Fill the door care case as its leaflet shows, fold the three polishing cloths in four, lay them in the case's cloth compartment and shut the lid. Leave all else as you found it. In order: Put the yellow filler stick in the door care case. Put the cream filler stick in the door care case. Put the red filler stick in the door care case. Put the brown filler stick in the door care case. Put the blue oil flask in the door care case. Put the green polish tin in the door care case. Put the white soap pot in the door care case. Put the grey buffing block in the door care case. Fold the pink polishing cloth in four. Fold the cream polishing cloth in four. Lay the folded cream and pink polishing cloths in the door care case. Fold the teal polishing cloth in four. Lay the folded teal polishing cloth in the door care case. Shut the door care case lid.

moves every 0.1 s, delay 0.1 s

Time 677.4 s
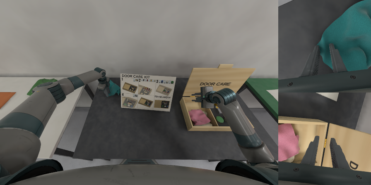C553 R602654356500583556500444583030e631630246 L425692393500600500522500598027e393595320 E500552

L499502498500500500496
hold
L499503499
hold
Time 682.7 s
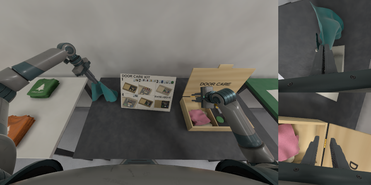C553 R602654356500583556500444583030e631630245 L420635378531595498508499600003e360573303 E500552

L510458474499497490500e484486484
L512458473499497490500
L512458473499497490500
L512459473499498490500
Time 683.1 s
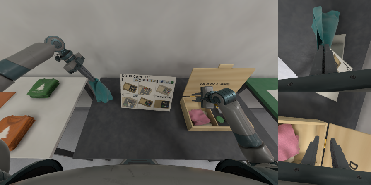C553 R602654356500583556500444583030e631630245 L423620370541591499505499600003e354568296 E500552

L513461473499498490500
L517465474499498491500
L522472474499499492500
L529479475499499493500
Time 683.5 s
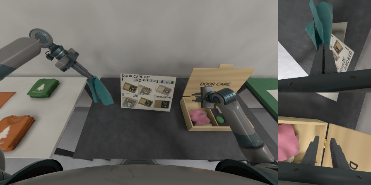C553 R602654356500583556500444583030e631630246 L427607361550586500502499600003e349565290 E500552

L533486475499500494500
L535489476499500495500
L536490476500500495500
L537491476500500495500e502500503
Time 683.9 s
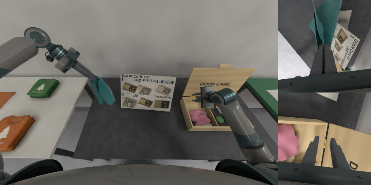C553 R602654356500583556500444583030e631630246 L437602353556583499501500600003e348565288 E500552

L537491476500500495500e503499505
L537491476500500495500
L536491476500500495500
L534492477
